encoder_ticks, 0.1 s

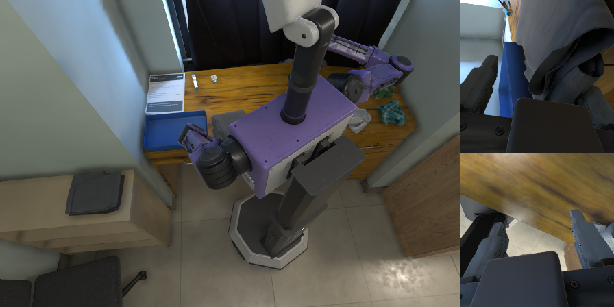R joints 146 107 37 139 -53 -127 73, 329 -351 282, 0 0 -100, 17 -99 0, 76. L joints 59 -1 36 100 -141 -136 99, 334 5 46, 94 -11 -31, -31 4 -95, 90. Torso joints 832. Base. Camera -231 369 1179, 41 -23 -88, -56 -83 -4
3704,3269,2471,3625,1442,604,2876,76,2717,2036,2459,3184,442,501,3177,90,832,0,0,2048

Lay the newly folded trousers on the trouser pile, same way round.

3704,3268,2471,3625,1442,604,2876,76,2731,2049,2474,3214,451,482,3173,90,832,0,0,2048
